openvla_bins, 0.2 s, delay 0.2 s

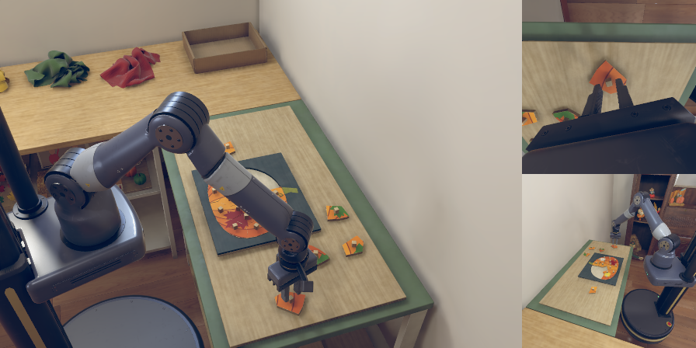R 73 288 1251, 0 74 67, -82 39 -42, 27. Base. Camera 1915, 0 -74 -67

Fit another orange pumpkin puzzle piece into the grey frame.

128 127 128 128 128 128 62 128 128 128
